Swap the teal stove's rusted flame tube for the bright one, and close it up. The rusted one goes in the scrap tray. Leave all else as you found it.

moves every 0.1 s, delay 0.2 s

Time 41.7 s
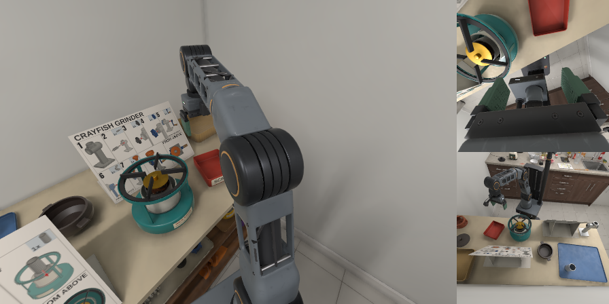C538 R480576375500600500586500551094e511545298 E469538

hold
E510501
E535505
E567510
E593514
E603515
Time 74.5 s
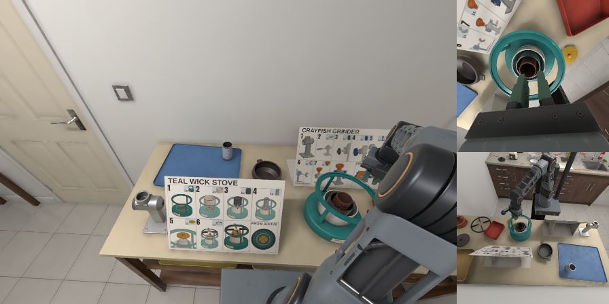C543 R621621344512598513575500434014e561545278 E502543

hold
R497507500500500500540
R494514500500499500540
R490523500500498500540
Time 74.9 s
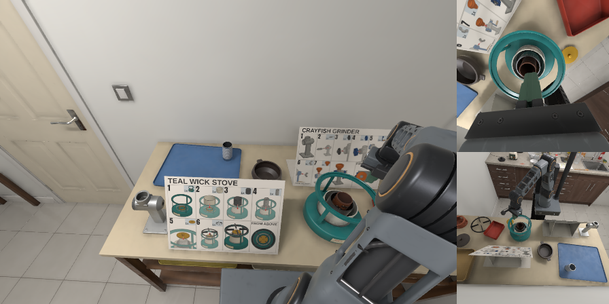C543 R621622344512598513575500434000e561545278 E502543

R488529499500498500540
R487532499500498500540
R487530500500498500540
R489524500500499500540
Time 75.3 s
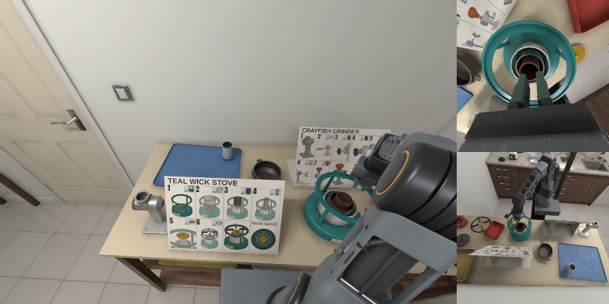C543 R616633344511598513577500436020e561545280 E502543

R492518499500499500540
R496510499
hold
hold
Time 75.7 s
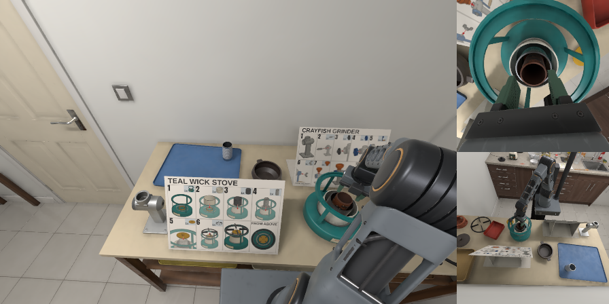C543 R612643344511598513578500437056e562546282 E502543

R500500501
hold
hold
R500508499
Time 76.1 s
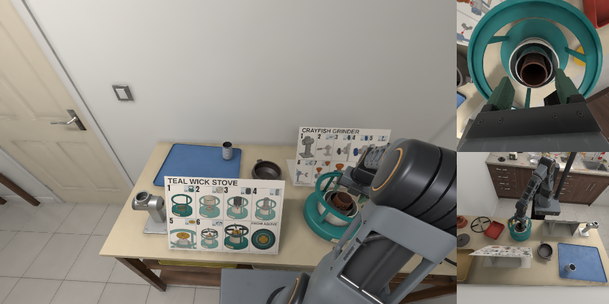C543 R612643344511598513578500438073e562546282 E502543

R500515499
R500518500
R500518500500500500460
R499516500500500500460
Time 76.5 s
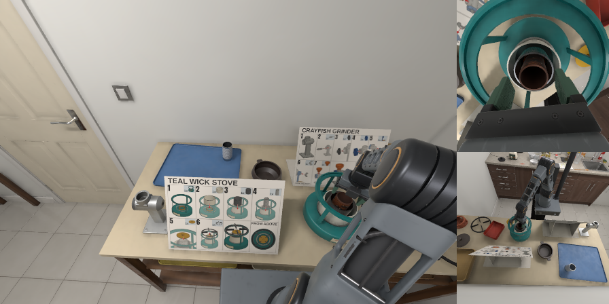C543 R612647344511598513578500438073e563547284 E502543

R500511500500500500460
R500506500
R500502500501500500460
R500500500500500500460
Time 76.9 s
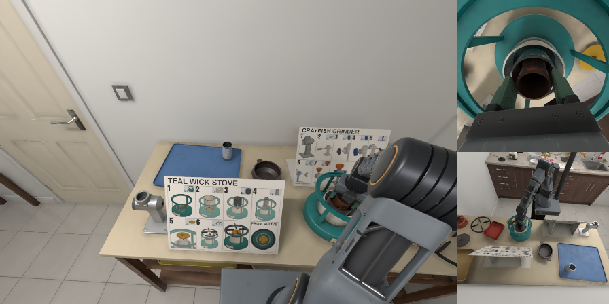C543 R612653344511599513578500438059e565549287 E502543

R500500500500500500490
R500500500500500500490
R500500500500500500490
hold
hold
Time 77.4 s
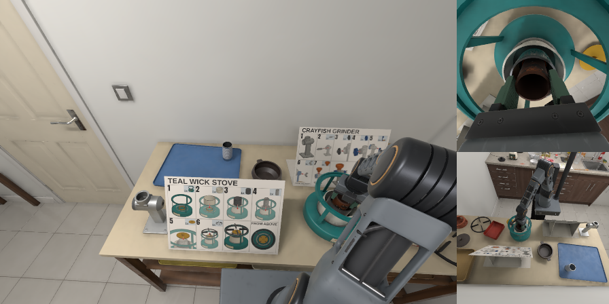C543 R612653344511598513578500437055e566549287 E502543

R500491500
R500480500
R500467500
R500457500
R504452500500501500500
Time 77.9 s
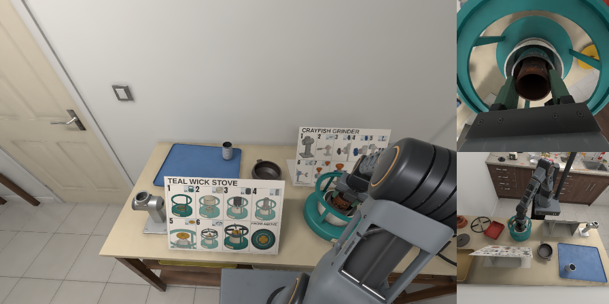C543 R612649344511598514578500438055e564548285 E502543

R510452499500503500500
R523457500500504500500
R536463500500504500500
R545472501500505500500
